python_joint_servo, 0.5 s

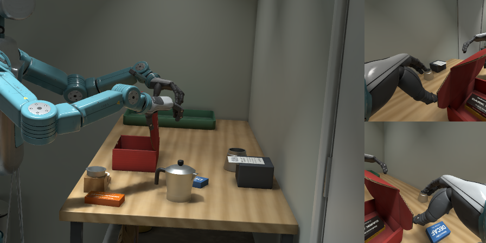R joints 59 56 -47 103 70 -35 38, 604 -197 188, 25 61 -75, 92 8 37, 72, tips 11 2 124, 21 89 126, 4 89 125. L joints 66 20 -26 62 84 -63 -13, 665 101 188, -2 -67 -75, -81 45 -38, 73, tips 11 -2 124, 21 -90 125, 4 -89 125. Torso joints 289. Base. Camera 297 -1983 548, 20 96 -19, 98 -19 6
right.servo_j([1.031, 0.974, -0.822, 1.790, 1.215, -0.609, 0.662])
right.gripper.move(0.072)
right.move_thumb(0.011, 0.002, 0.124)
right.move_index(0.021, 0.089, 0.126)
right.move_middle(0.004, 0.089, 0.125)
left.servo_j([1.151, 0.343, -0.455, 1.084, 1.471, -1.094, -0.227])
left.gripper.move(0.073)
left.move_thumb(0.011, -0.002, 0.124)
left.move_index(0.021, -0.090, 0.125)
left.move_middle(0.004, -0.089, 0.125)
torso.move(0.289)
base.move(0.000, 0.000, 0.000)

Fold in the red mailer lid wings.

right.servo_j([1.015, 0.955, -0.836, 1.873, 1.239, -0.609, 0.637])
right.gripper.move(0.067)
right.move_thumb(0.021, 0.007, 0.125)
left.servo_j([1.089, 0.373, -0.491, 1.248, 1.520, -1.128, -0.180])
left.gripper.move(0.056)
left.move_thumb(0.020, -0.008, 0.125)
left.move_index(0.021, -0.089, 0.126)
